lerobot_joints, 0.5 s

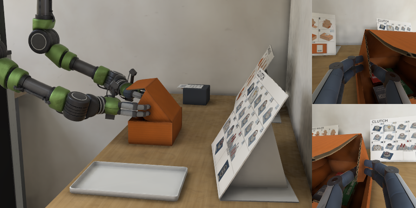R joints 1 -11 79 96 -56 -18, 548 -100 1000, 96 26 -13, 26 -96 3, 0, tips 0 -9 144, 12 7 145, -12 6 146. L joints -1 -13 81 99 -51 -19, 542 102 1000, 97 -20 -13, -20 -98 -3, 0, tips 0 9 145, 12 -8 145, -12 -6 145. Torso joints 824. Base. Camera 904 -1536 1367, -21 95 -23, 98 22 -1
{"right_j1.pos": 0.9, "right_j2.pos": -10.7, "right_j3.pos": 79.3, "right_j4.pos": 96.2, "right_j5.pos": -56.1, "right_j6.pos": -17.6, "right_grip.pos": 0, "right_thumb_x.pos": 0.0, "right_thumb_y.pos": -9.2, "right_thumb_z.pos": 144.4, "right_index_x.pos": 11.5, "right_index_y.pos": 7.3, "right_index_z.pos": 144.7, "right_middle_x.pos": -11.5, "right_middle_y.pos": 5.9, "right_middle_z.pos": 146.2, "left_j1.pos": -1.3, "left_j2.pos": -12.5, "left_j3.pos": 80.9, "left_j4.pos": 99.1, "left_j5.pos": -50.8, "left_j6.pos": -18.9, "left_grip.pos": 0, "left_thumb_x.pos": 0.0, "left_thumb_y.pos": 8.6, "left_thumb_z.pos": 144.6, "left_index_x.pos": 11.5, "left_index_y.pos": -8.3, "left_index_z.pos": 145.4, "left_middle_x.pos": -11.5, "left_middle_y.pos": -6.5, "left_middle_z.pos": 145.2, "t1.pos": 824.4, "forward.pos": 0.0, "left.pos": 0.0, "turn_left.pos": 0.0}

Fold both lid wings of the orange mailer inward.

{"right_j1.pos": 0.7, "right_j2.pos": -10.7, "right_j3.pos": 77.7, "right_j4.pos": 96.9, "right_j5.pos": -55.6, "right_j6.pos": -19.0, "right_grip.pos": 0, "right_thumb_x.pos": 0.0, "right_thumb_y.pos": -3.2, "right_thumb_z.pos": 141.9, "right_index_x.pos": 11.5, "right_index_y.pos": 0.5, "right_index_z.pos": 142.5, "right_middle_x.pos": -11.5, "right_middle_y.pos": 1.4, "right_middle_z.pos": 144.2, "left_j1.pos": -2.0, "left_j2.pos": -12.5, "left_j3.pos": 79.2, "left_j4.pos": 100.3, "left_j5.pos": -49.9, "left_j6.pos": -20.6, "left_grip.pos": 0, "left_thumb_x.pos": 0.0, "left_thumb_y.pos": -2.8, "left_thumb_z.pos": 138.9, "left_index_x.pos": 11.5, "left_index_y.pos": 6.2, "left_index_z.pos": 140.0, "left_middle_x.pos": -11.5, "left_middle_y.pos": -0.2, "left_middle_z.pos": 142.6, "t1.pos": 824.2, "forward.pos": 0.1, "left.pos": 0.1, "turn_left.pos": 0.0}
